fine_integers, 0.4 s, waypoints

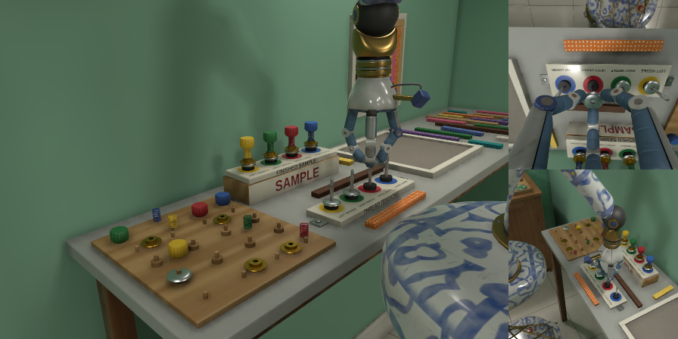R 445 -121 76, -1 -1 -100, 32 95 -1, 26, tips 0 -21 146, 19 10 146, -18 10 146. Base. Camera -80 468 314, 80 -51 -32, -54 -84 -4
44471,-12069,7620,-5114,-30914,156,2562,0,-2080,14642,1880,1007,14591,-1768,998,14587,0,0,0

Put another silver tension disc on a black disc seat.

44471,-12069,7020,-5112,-30914,152,1127,0,-1160,14252,1046,377,14193,-946,241,14111,58,55,3
